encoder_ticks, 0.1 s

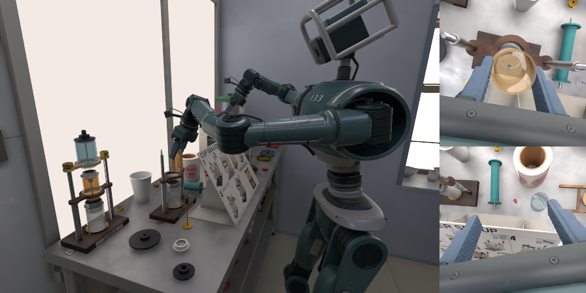R joints 125 83 -101 130 -97 82 47, 421 -327 363, 57 0 -82, 1 -100 0, 84. L joints 83 3 -77 71 -120 83 50, 585 -58 245, 41 -12 -90, -26 -97 0, 48. Torso joints 493. Base. Camera 340 812 508, 9 -96 -26, -100 -9 0
3469,2989,902,3528,945,2977,2586,84,2996,2085,1175,2850,684,2995,2617,48,493,0,0,2048

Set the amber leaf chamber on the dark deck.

3469,2989,902,3528,945,2978,2586,84,2996,2083,1175,2847,685,2995,2615,42,493,0,0,2048
